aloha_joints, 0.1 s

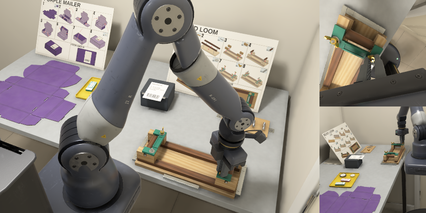R joints 57 35 105 0 41 -12, 266 -316 93, 0 0 -100, -71 -71 0, 11. Torso joints 539. Base. Camera -317 -341 789, 72 28 -64, 38 -92 2
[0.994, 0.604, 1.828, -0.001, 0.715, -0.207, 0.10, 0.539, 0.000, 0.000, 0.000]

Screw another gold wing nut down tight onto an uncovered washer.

[0.996, 0.605, 1.828, -0.002, 0.715, -0.177, 0.00, 0.539, 0.000, 0.000, 0.000]
